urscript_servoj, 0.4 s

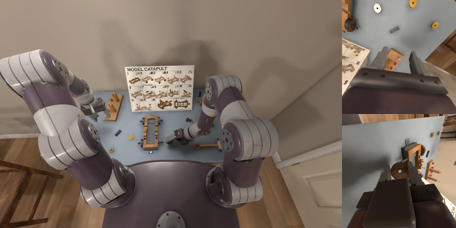R joints -8 29 53 102 100 46 82, 303 2 62, -3 71 -71, -5 71 71, 48. L joints 29 28 16 103 1 34 -8, 399 375 171, 0 -1 -100, -36 93 -1, 60. Torso joints 746. Base. Head 0 57. Camera 12 1 808, 54 0 -84, 0 -100 0
servoj([-0.1310, 0.5112, 0.9328, 1.7820, 1.7369, 0.7974, 1.4383]) # right
rq_move(125) # right
servoj([0.5045, 0.4831, 0.2727, 1.7996, 0.0092, 0.5910, -0.1472]) # left
rq_move(93) # left
set_torso([0.746])
set_base([0.000, 0.000, 0.0000])
set_head([0.0004, 1.0011])

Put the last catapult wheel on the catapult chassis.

servoj([-0.1539, 0.4529, 1.0427, 1.6754, 1.6990, 0.7933, 0.9665]) # right
rq_move(152) # right
